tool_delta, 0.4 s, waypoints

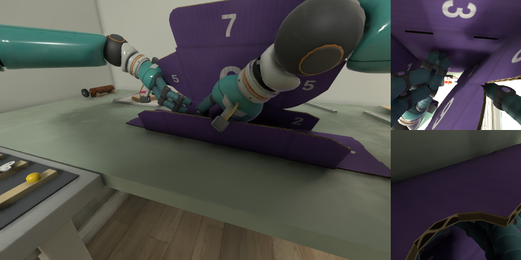R 28 135 328, -41 66 63, -75 -63 18, 0, tips 0 -4 144, 12 3 146, -12 2 147. L -9 94 371, 83 50 -27, 32 -1 95, 60, tips 0 38 139, 12 -39 140, -12 -39 140. Base. Head 13 25. Camera 954, 0 42 91, 100 0 0

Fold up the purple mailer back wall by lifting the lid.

R502495505501500500500t500501499i500495499m500496498 L507506503501505501498t500498500i500500500m500500500 B500500500
